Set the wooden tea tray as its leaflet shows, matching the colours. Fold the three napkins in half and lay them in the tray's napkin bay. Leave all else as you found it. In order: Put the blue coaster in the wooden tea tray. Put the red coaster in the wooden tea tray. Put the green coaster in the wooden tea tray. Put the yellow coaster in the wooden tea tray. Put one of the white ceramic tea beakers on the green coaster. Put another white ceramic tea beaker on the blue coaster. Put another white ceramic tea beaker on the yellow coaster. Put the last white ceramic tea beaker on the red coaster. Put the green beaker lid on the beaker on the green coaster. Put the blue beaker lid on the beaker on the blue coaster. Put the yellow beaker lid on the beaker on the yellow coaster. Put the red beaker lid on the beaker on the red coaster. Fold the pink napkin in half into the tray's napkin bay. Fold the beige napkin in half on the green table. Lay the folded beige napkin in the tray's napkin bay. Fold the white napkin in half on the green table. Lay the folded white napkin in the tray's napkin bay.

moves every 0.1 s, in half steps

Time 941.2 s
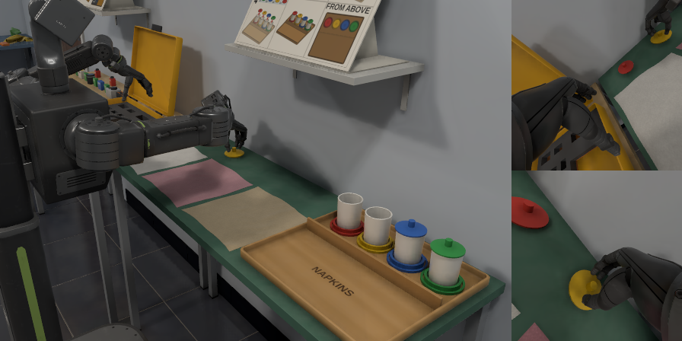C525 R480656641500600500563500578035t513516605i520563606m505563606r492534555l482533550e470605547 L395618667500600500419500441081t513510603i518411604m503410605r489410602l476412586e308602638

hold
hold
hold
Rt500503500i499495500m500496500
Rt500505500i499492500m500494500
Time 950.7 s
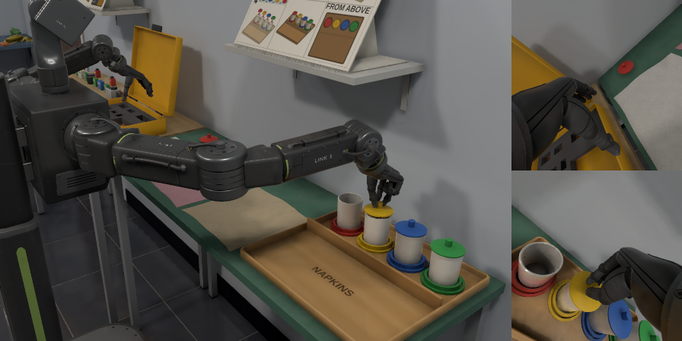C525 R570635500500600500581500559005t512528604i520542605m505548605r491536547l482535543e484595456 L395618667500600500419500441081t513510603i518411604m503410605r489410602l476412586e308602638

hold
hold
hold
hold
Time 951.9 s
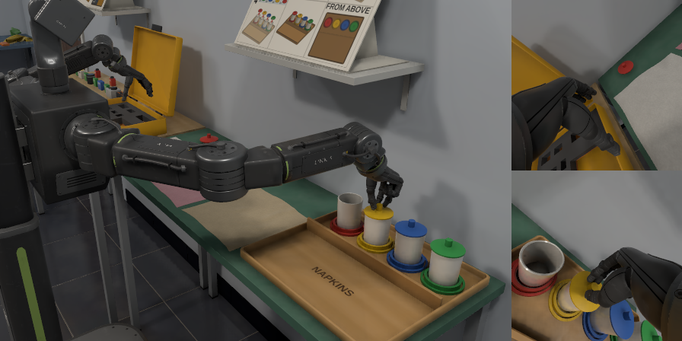C525 R570636500500600500581500559019t512521604i520550606m506555606r491536548l482535544e484595456 L395618667500600500419500441081t513510603i518411604m503410605r489410602l476412586e308602638

Rt501490500i500516499m500510500r500499504l500499505
Rt500496500l500499504
Ri499504500r500500502
hold
Rt500501500r500500502l501500501
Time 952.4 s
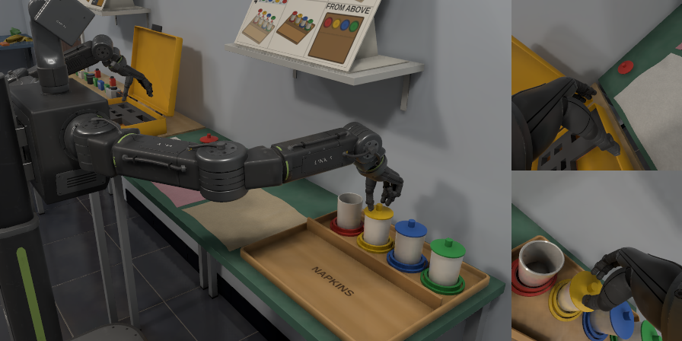C525 R570636500500600500581500559036t512515604i520563605m506563605r491534553l482533549e484595456 L395618667500600500419500441081t513510603i518411604m503410605r489410602l476412586e308602638

Rr500500502
hold
Rl500500501
Rr500500501
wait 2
R496490498l501499500
R496480498499500502500
R496468500
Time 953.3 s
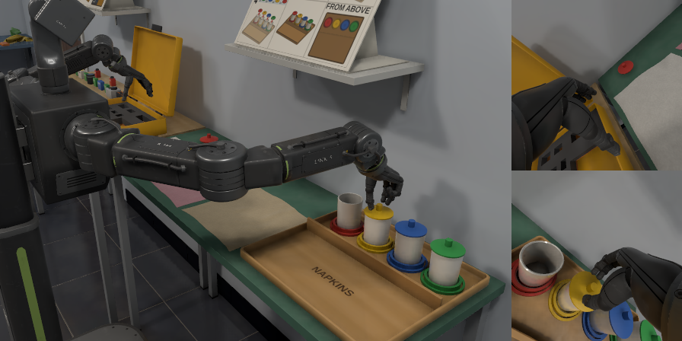C525 R570635500500600500581500559035t512515604i520564605m506563605r491534555l482533550e484595456 L395618667500600500419500441081t513510603i518411604m503410605r489410602l476412586e308602638

R494464504
R487470514
R476480529
R463488549
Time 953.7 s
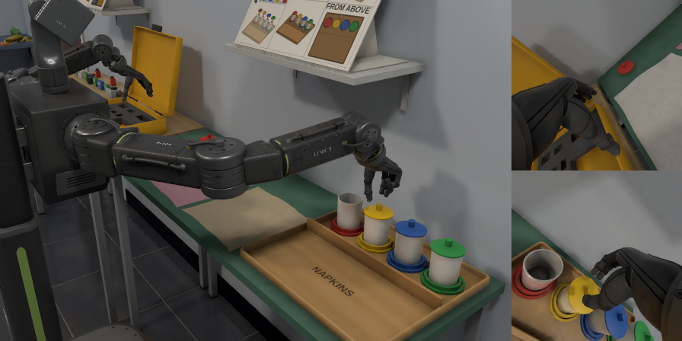C525 R568630502499600500581501559035t512515604i520564605m506563605r491534555l482532550e484594456 L395618667500600500419500441081t513510603i518411604m503410605r489410602l476412586e308602638

R449496565
R440498580e494490493
R432500588
R430500593
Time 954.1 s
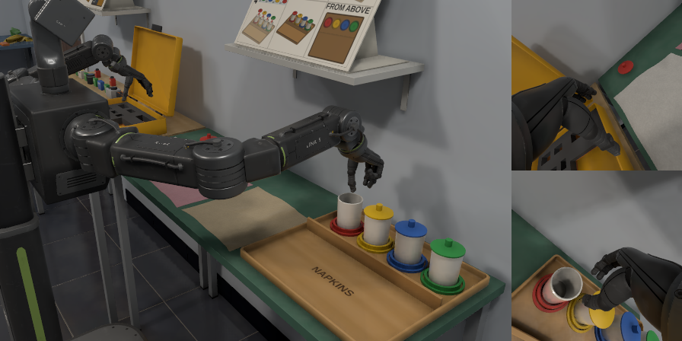C525 R560630513500600500581500559035t512515604i520564605m506563605r491534555l482532550e483593454 L395618667500600500419500441081t513510603i518411604m503410605r489410602l476412586e308602638

R427500594
R427500594
R427500594
R429500595
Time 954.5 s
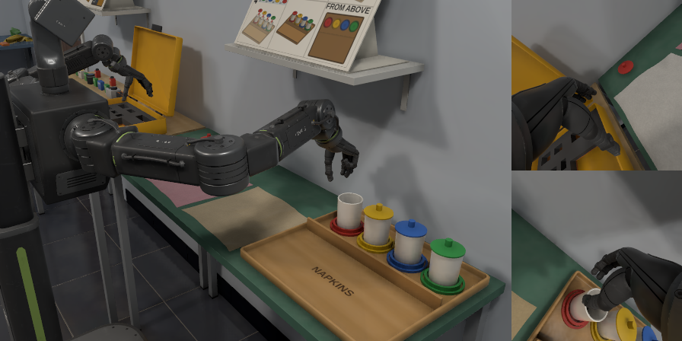C525 R549630529500600500581500559035t512515604i520564605m506563605r491534555l482532550e484592456 L395618667500600500419500441081t513510603i518411604m503410605r489410602l476412586e308602638

R429502595
R429500595e520492544
R429500595e520488548
R427500594e520486553
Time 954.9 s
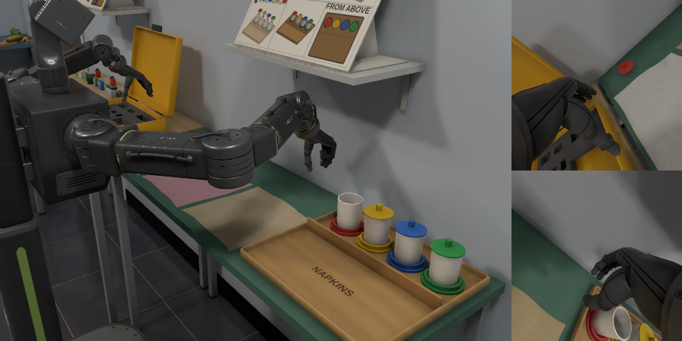C525 R539630542500600500581501559035t512515604i520564605m506563605r491534555l482532550e487591462 L395618667500600500419500441081t513510603i518411604m503410605r489410602l476412586e308602638

R427500594e521490560
R427500594e521488566
R429500595
R429500595
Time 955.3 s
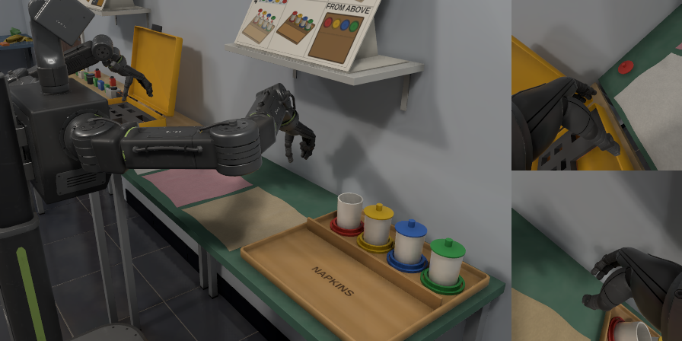C525 R526631560500600500581501559035t512515604i520564605m506563605r491534555l482532550e490589472 L395618667500600500419500441081t513510603i518411604m503410605r489410602l476412586e308602638

R429500595
R430500592
R432500588e508488585
R439500578e503480576
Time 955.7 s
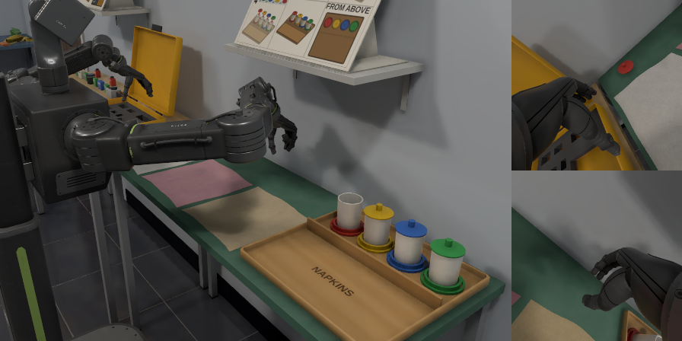C525 R515631575499600499581501559035t512515604i520564605m506563605r491534555l482532550e492588485 L395618667500600500419500441081t513510603i518411604m503410605r489410602l476412586e308602638

R448500567e498470567
R460500550e497474551
R471500535
R482498520
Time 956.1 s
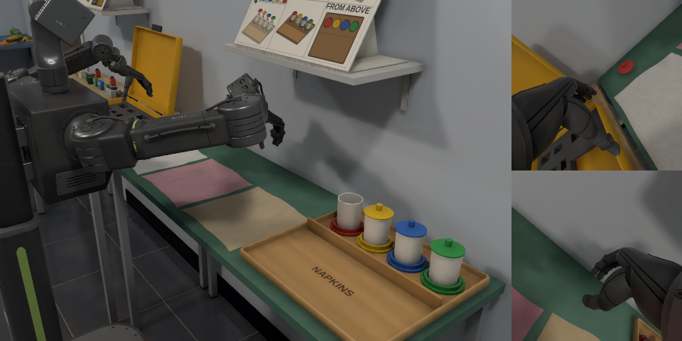C525 R509631584500600500581501559035t512515604i520564605m506563605r491534555l482532550e492584494 L395618667500600500419500441081t513510603i518411604m503410605r489410602l476412586e308602638

hold
hold
hold
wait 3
R502500495
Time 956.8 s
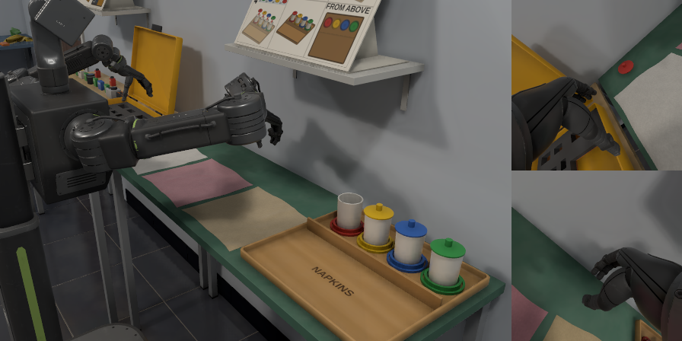C525 R507631586499600500581501559035t512515604i520564605m506563605r491534555l482532550e492584496 L395618667500600500419500441081t513510603i518411604m503410605r489410602l476412586e308602638

hold
hold
hold
hold
B500501500
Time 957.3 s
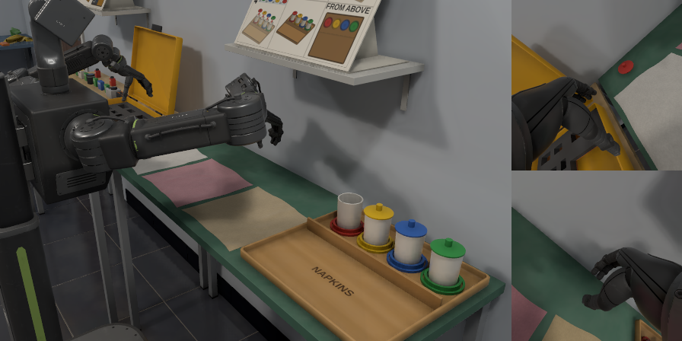C525 R507631586499600500581501559035t512515604i520564605m506563605r491534555l482532550e492584495 L395618667500600500419500441081t513510603i518411604m503410605r489410602l476412586e308602638

B500509500
B501522499
B502536499
B502546499
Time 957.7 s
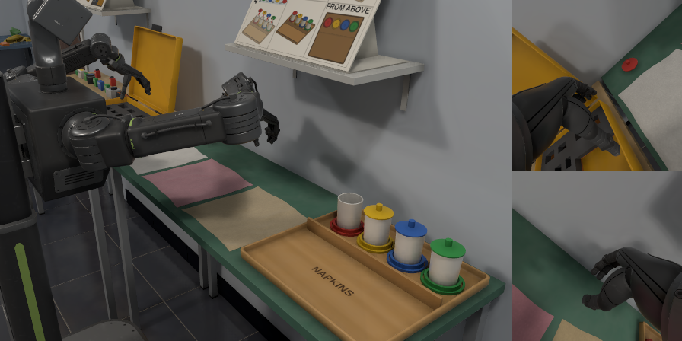C525 R503631591499600500581501559035t512515604i520564605m506563605r491534555l482532550e487584502 L391618673500600500419500441081t513510603i518411604m503410605r489410602l476412586e303602646

B502551498
B502549498
B501540499
B501527499
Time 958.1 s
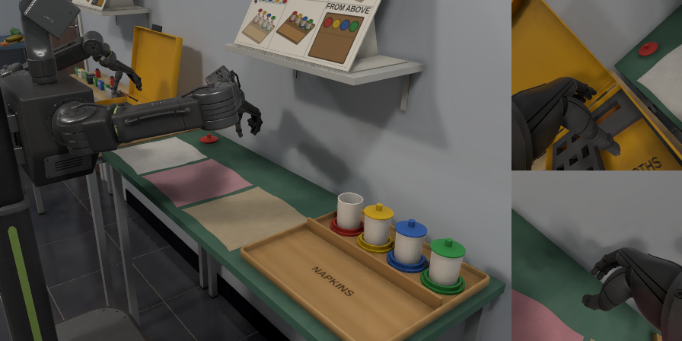C525 R491631610500600499581501558035t512515604i520564605m506563605r491534555l482532550e476584518 L379619692500600499419500441081t513510603i518411604m503410605r489410602l476412586e292602663

hold
hold
hold
hold
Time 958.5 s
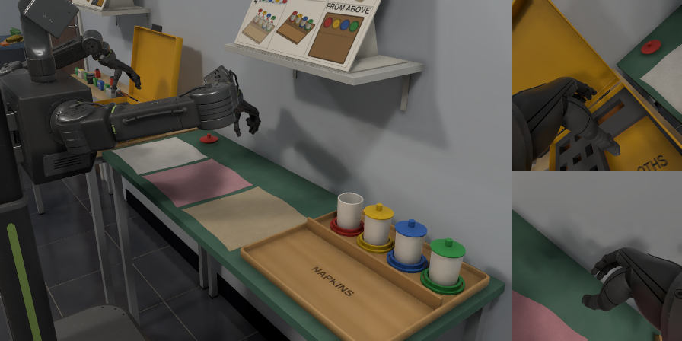C525 R491631610499600500581501558035t512515604i520564605m506563605r491534555l482532550e474584520 L379618693500600500419500442081t513510603i518411604m503410605r489410602l476412586e291602665

hold
hold
hold
hold
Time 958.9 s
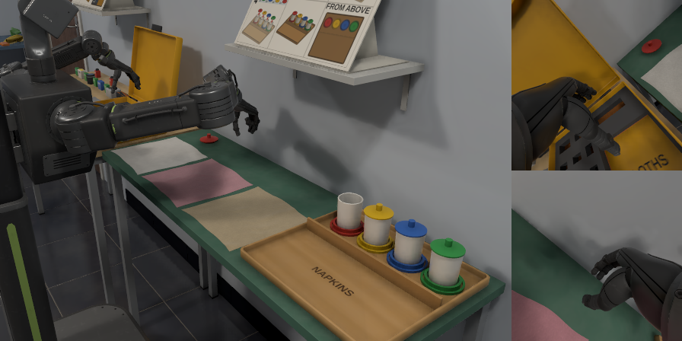C525 R490631611499600500581501558035t512515604i520564605m506563605r491534555l482532550e474584521 L379619694500600500419500441081t513510603i518411604m503410605r489410602l476412586e291602665

R496500505500498500500
R488502517500496500500
R478506534500494500500
R471510551500492500500
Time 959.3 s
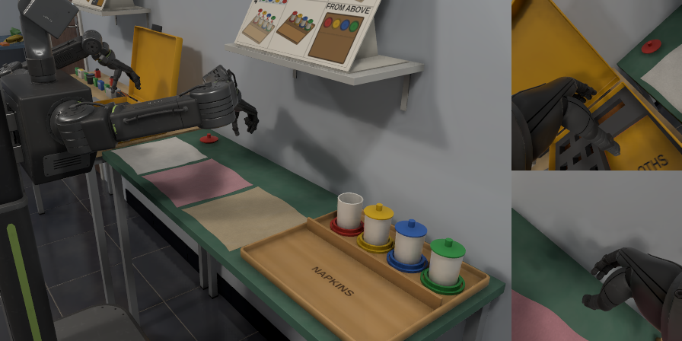C525 R489631612499600500581501559035t512515604i520564605m506563605r491534555l482532550e474584523 L379618693500600500419500441081t513510603i518411604m503410605r489410602l476412586e291602665

R463512569500488500500
R455514583500484500500
R447516595503482499500e484508587
R445518600503482499500e477508597
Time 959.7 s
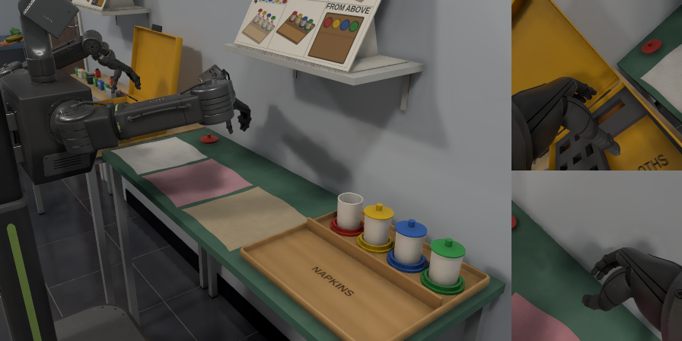C525 R484634624499600499577501564035t512515604i520564605m506563605r491534555l482532550e473586534 L379618693500600500419500441081t513510603i518411604m503410605r489410602l476412586e291602665

R444520602503482499500e472508595
R443520604503482499500
R443520604503482499500
R443518604503482499500
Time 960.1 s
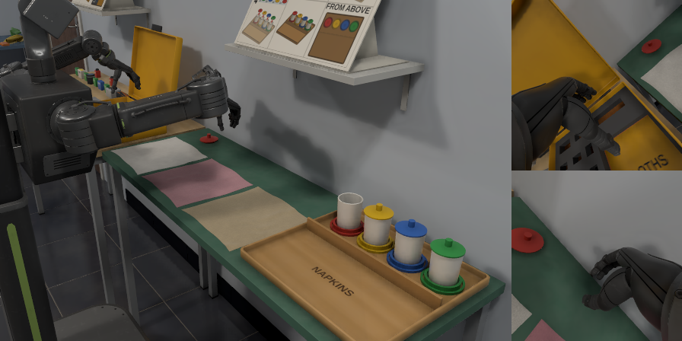C525 R474637643499600499569501573035t512515604i520564605m506563605r491534555l482532550e468587550 L379619693500600500419500441081t513510603i518411604m503410605r489410602l476412586e291602665

R441518603503480499500
R441518603503480499500
R445520596502482501500
R451520588503484499500
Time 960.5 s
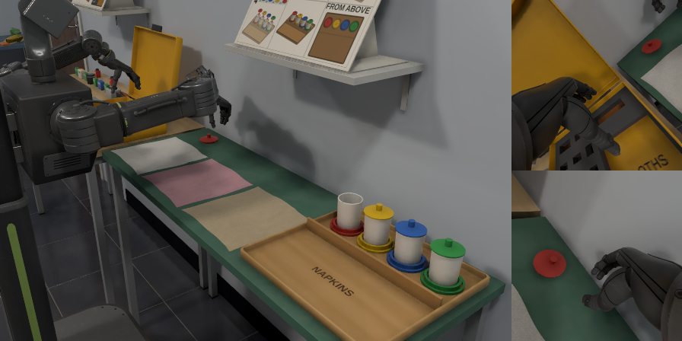C525 R465641659499600499561501579035t512515604i520564605m506563605r491534555l482532550e459592565 L379618693500600500419500441081t513510603i518411604m503410605r489410602l476412586e291602665

R457522573503488499500
R463524558
R469530545501496498500
R473534536
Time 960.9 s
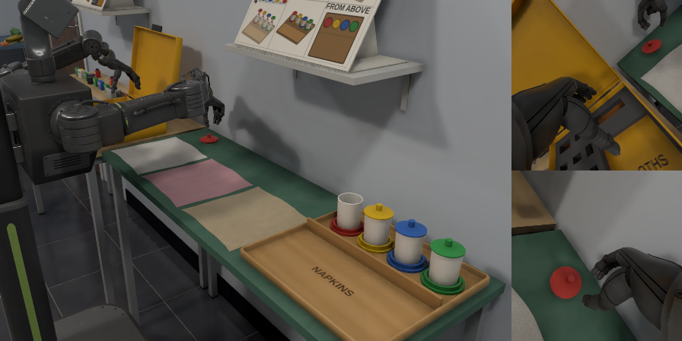C525 R459645670499600500556501583035t512515604i520564605m506563605r491534555l482532550e450596575 L379618693500600500419500441081t513510603i518411604m503410605r489410602l476412586e291602665

R479532528
R482526521
R488516512
R493508506
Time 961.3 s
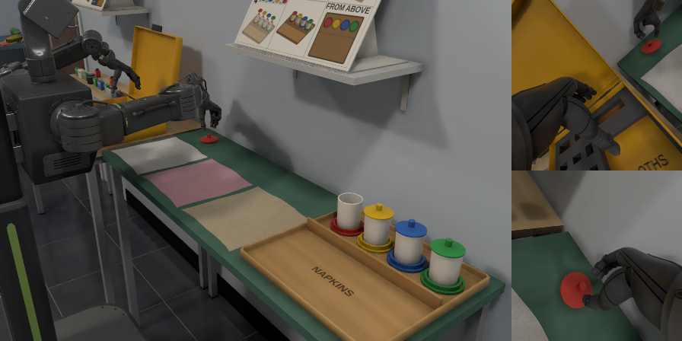C525 R456649674500600499556501583035t512515604i520564605m506563605r491534555l482532550e445599579 L379618693500600500419500441081t513510603i518411604m503410605r489410602l476412586e291602665

hold
hold
hold
R499506497
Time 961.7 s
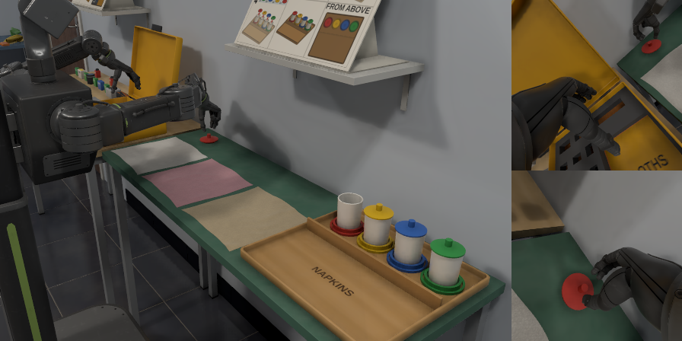C525 R455650675500600500556500583035t512515604i520564605m506563605r491534555l482532550e444599580 L379618693500600500419500441081t513510603i518411604m503410605r489410602l476412586e291602665

R499514497502500501500
R499522497
R497526497e496528500
R497526497e493530506
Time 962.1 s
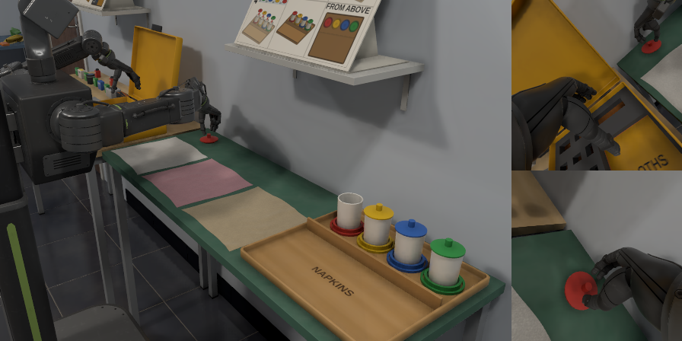C525 R455653675500600500556500583035t512515604i520564605m506563605r491534555l482532550e444602580 L379618693500600500419500441081t513510603i518411604m503410605r489410602l476412586e291602665

R497524497e492530503
R499518497
hold
hold
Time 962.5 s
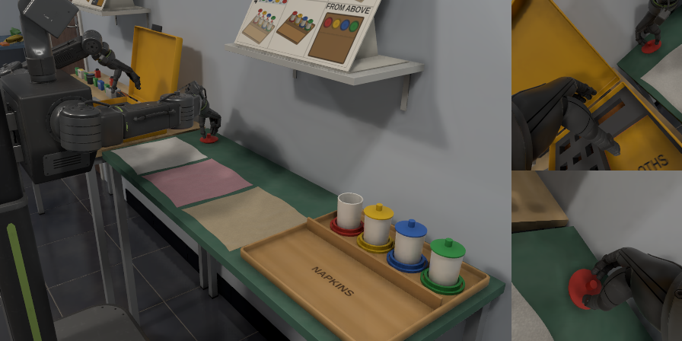C525 R455656675500600500556500583035t512515604i520564605m506563605r491534555l482532550e443605580 L379618693500600500419500441081t513510603i518411604m503410605r489410602l476412586e291602665

hold
hold
Rt500505500i500495500m500494500
hold
Ri500495500m500494500
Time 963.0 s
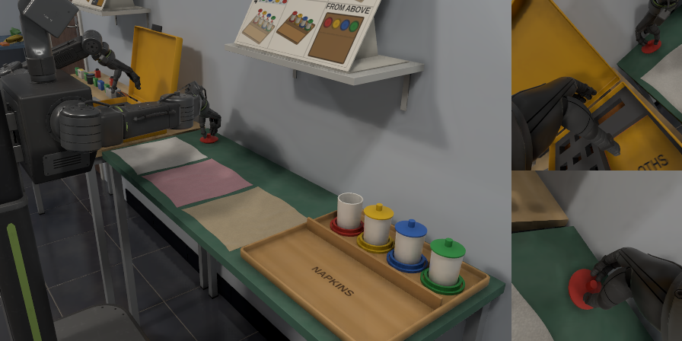C525 R455657675500600500556500583027t513519604i520559605m506558606r491534555l482532550e443605580 L379618693500600500419500441081t513510603i518411604m503410605r489410602l476412586e291602665

Rt500504500i500495500m500494500
Rt500504500i500495500m500494500
Ri500495500m500494500
Rt500504500i500495500m500494500
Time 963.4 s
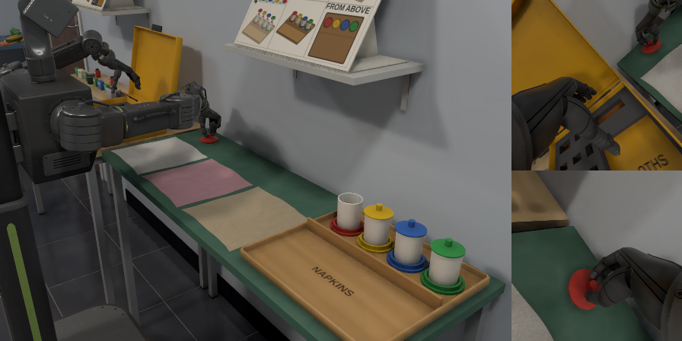C525 R455657675500600500556500583017t513523604i520554605m506551606r491534555l482532550e443605580 L379618693500600500419500441081t513510603i518411604m503410605r489410602l476412586e291602665

Rt500504500i500495500m500494500
Rt500504500i500495500m500494499
Rt500504500i500495500m500494499
Rt500499500i500495500m500499499
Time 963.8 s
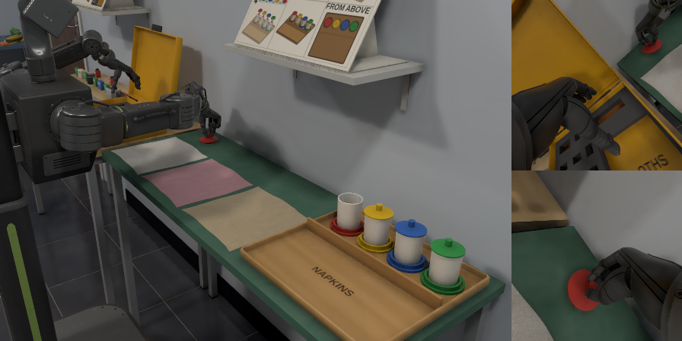C525 R455657675500600500556500583009t513526605i520548606m506547606r491534555l482532550e443605580 L379618693500600500419500441081t513510603i518411604m503410605r489410602l476412586e291602665

Ri500495500
Rt500502499m499498499
Rt500508498i499499499m499496499
Rt501513497i499498498m499494498r500500498l500500498
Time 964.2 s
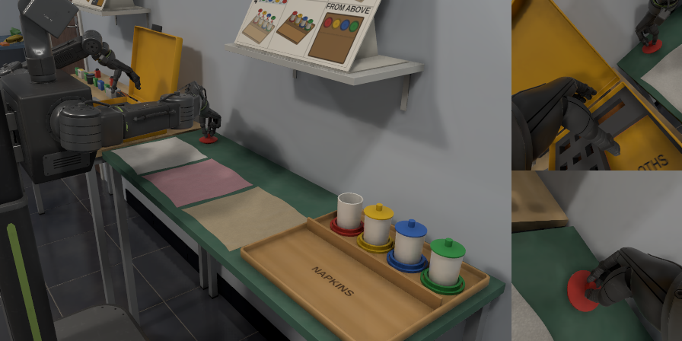C525 R455657675500600500556500583008t513525604i520546606m505546605r491534555l482532550e443605580 L379618693500600500419500441081t513510603i518411604m503410605r489410602l476412586e291602665

Rt501512497
Rt501510498i499496499r500500498l501500498
Ri499495498r500500498l501500498
Ri499494498r500500498
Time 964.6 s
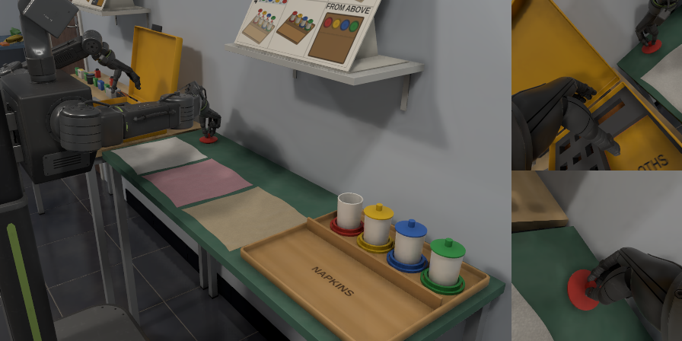C525 R455657675500600500556500583007t513527605i520547606m505545605r492534553l483532548e443605580 L379618693500600500419500441081t513510603i518411604m503410605r489410602l476412586e291602665

hold
Rt500510497r500500498l500500498
Rr500500498
Rr500500498l500500498
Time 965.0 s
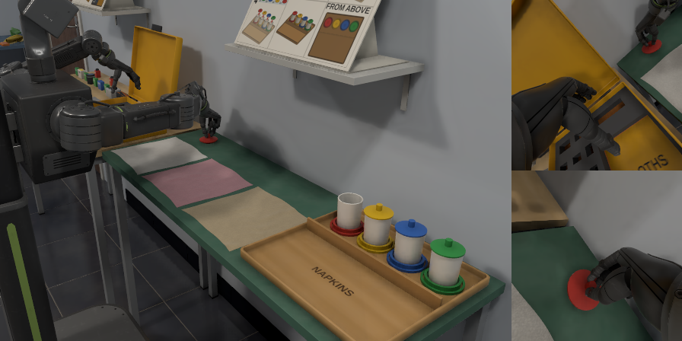C525 R455657675500600500556500583007t513527605i521547605m505545605r492534550l482533545e443605580 L379618693500600500419500441081t513510603i518411604m503410605r489410602l476412586e291602665

R499492497r500501498l500501498
R499484497t500511497i498494498m500494497r500501498
R499474497
R497468497r500501499l500501499
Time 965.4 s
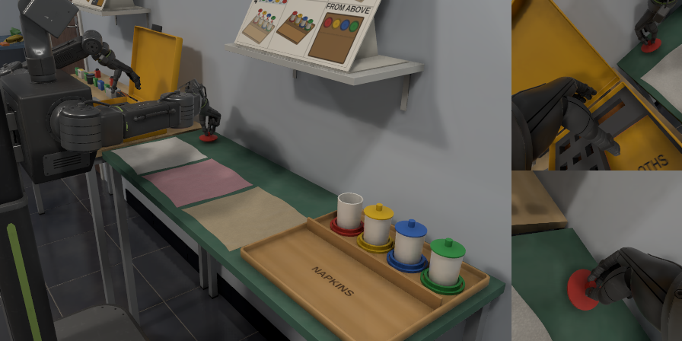C525 R455655676500600500556500583006t513527605i520547605m505545605r492535548l482534544e444605580 L379618693500600500419500441081t513510603i518411604m503410605r489410602l476412586e291602665

R498466495r500501499
R501466494
R506468487t500512496l500501500
R508468482
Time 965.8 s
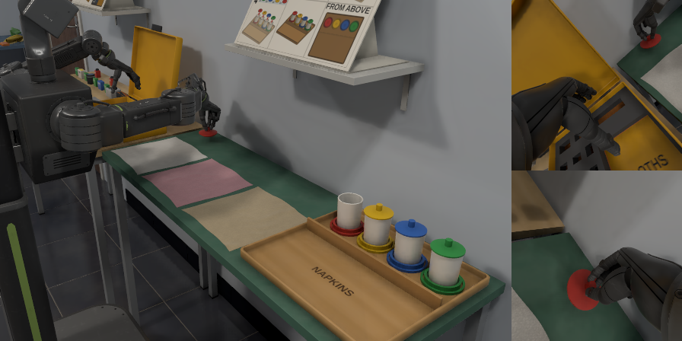C525 R455650675500600500556500583007t513527605i520547606m505545605r492536547l482534543e445602579 L379618693500600500419500441081t513510603i518411604m503410605r489410602l476412586e291602665

R514472467500504500500i499493497
R524476450500506500500
R535476430500510500500
R543476416500512500500e567480433 Le504500502
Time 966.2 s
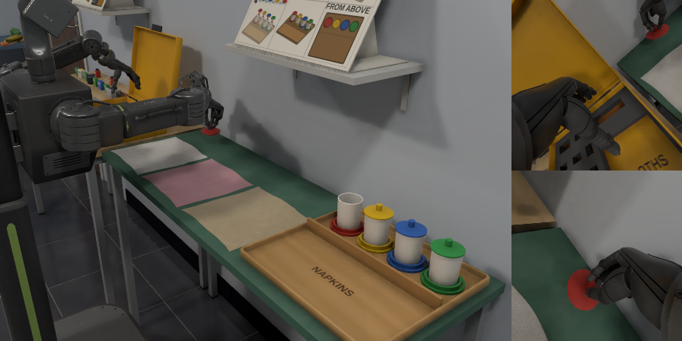C525 R459645667500600501559499581006t512527604i521546605m505545605r492536547l482535543e452600573 L379619693500600500419500441081t513510603i518411604m503410605r489410602l476412586e291602665

R547476409500512500500
R548476405497512501500
R549478404497514501500
R551476404499514502500
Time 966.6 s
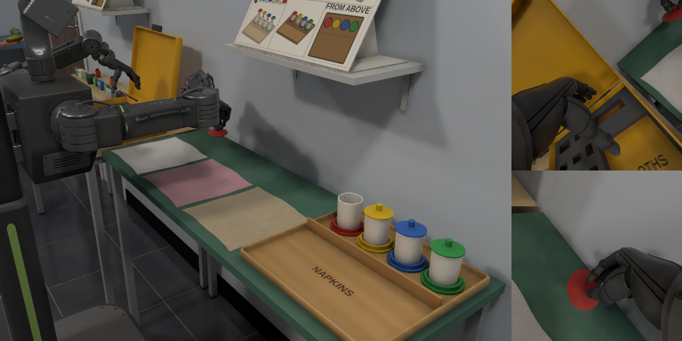C525 R467642653500600501565499576006t512527604i521546605m505545605r492536547l482535543e463597561 L379618693500600500419500441081t513510603i518411604m503410605r489410602l476412586e291602665

R551476404500514500500e545482417
R551476404500512500500e540468419
R549478404497512501500e533458420
R549476404497514501500t502512496i498494498m499493496
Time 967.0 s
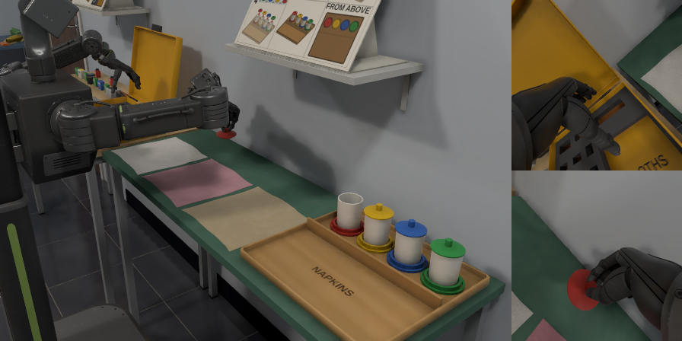C525 R474639640501600501569499572006t512527604i521546605m505545605r492536547l482535543e470593547 L379618693500600500419500441081t513510603i518411604m503410605r489410602l476412586e291602665

R549478404497514501500
R549476404499514502500e520470415
R549478404499514502500e516468415
R549476404499514502500e511468415
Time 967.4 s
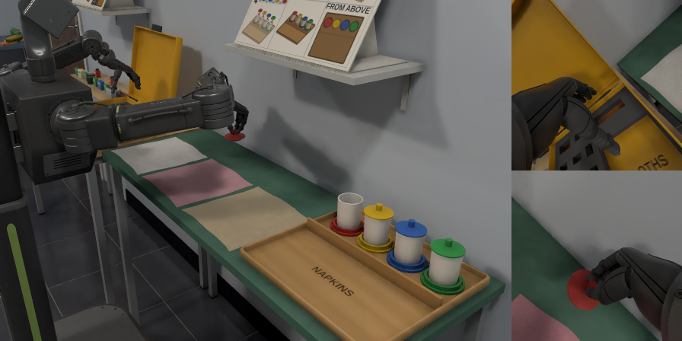C525 R482635625500600501575499567006t513528604i520547605m504545605r492536547l482535543e473588533 L379618693500600500419500441081t513510603i518411604m503410605r489410602l476412586e291602665

R549478404497514501500e508478418
R551476404500514500500
R553480405500512500500
R554484406
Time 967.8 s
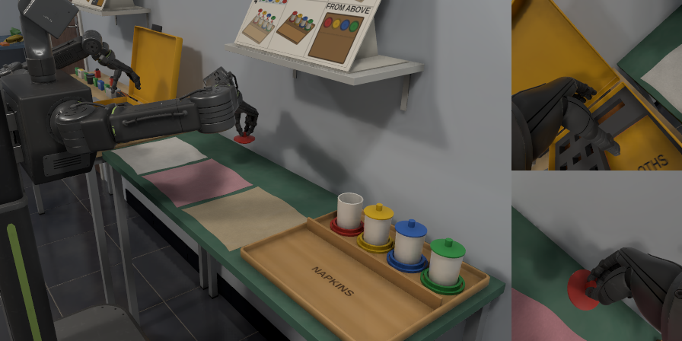C525 R491631609500600501580499560006t513528604i520547605m504545605r492536547l482535543e474586519 L379618693500600500419500441081t513510603i518411604m503410605r489410602l476412586e291602665

R556488407497506501500
R557494409
R561496411e490506423
R561498411e487508425
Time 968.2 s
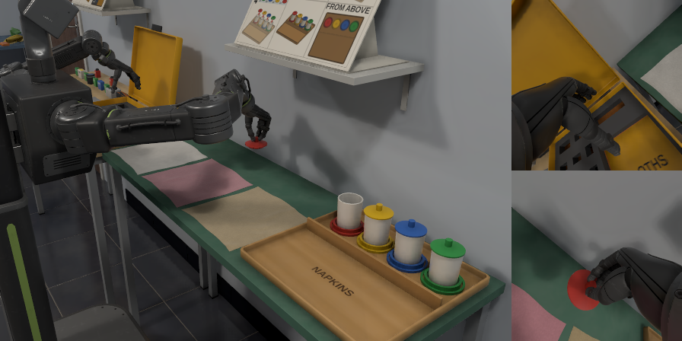C525 R501631594500600500581500559006t513528604i520547605m504545605r492536547l482535543e474587506 L379618693500600500419500441081t513510603i518411604m503410605r489410602l476412586e291602665

R563498412t500511497i498492497m500494498e485504430
R564498410e484514432
R563498412
R561500411
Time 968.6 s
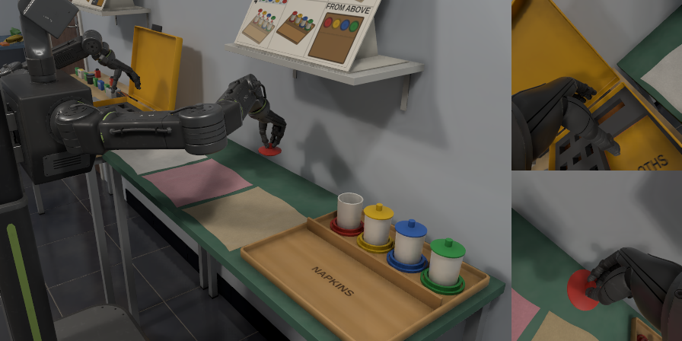C525 R511630580500600500581500559006t513527605i520546605m504544605r492536547l482535543e471589495 L379618693500600500419500441081t513510603i518411604m503410605r489410602l476412586e291602665

R561500411
R561500411
R561498411
R561498411
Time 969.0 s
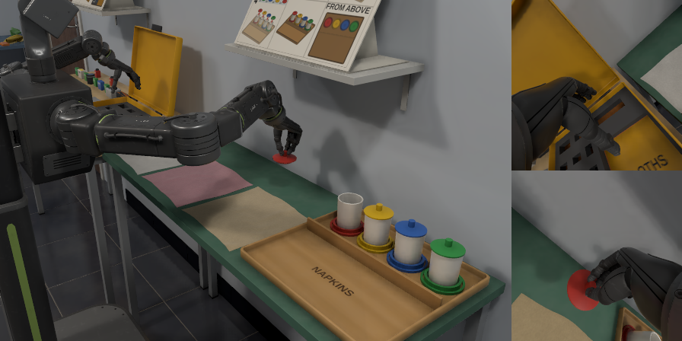C525 R521631567499600500581500559006t513527605i520546605m504544605r492536547l482535543e468591486 L379618693500600500419500441081t513510603i518411604m503410605r489410602l476412586e291602665

R561498411
R563498412
R563500412
R561498411
